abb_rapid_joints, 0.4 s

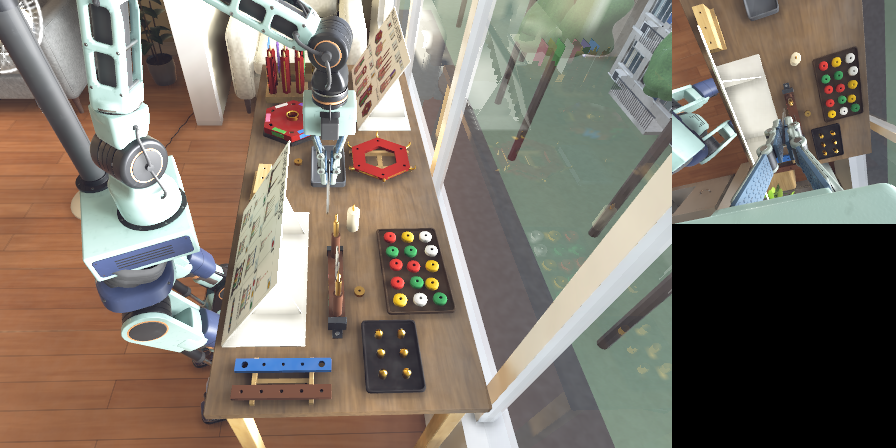R joints -32 10 -60 111 10 65 -100, 396 -150 322, 0 1 -100, 93 -37 -1, 4. Torso joints 375. Base. Camera 140 -758 921, 27 60 -75, 92 -39 2
MoveAbsJ [-31.6,9.9,-59.6,110.6,9.8,65.0,-100.2], vmax, fine, tool0;
g_MoveTo 4.5;
Set_torso [375.3];
Set_base [0.0,0.0,0.0];

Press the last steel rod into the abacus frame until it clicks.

MoveAbsJ [-19.2,23.2,-54.7,115.7,23.9,52.8,-116.6], vmax, fine, tool0;
g_MoveTo 0.0;
Set_base [-0.1,0.0,0.0];
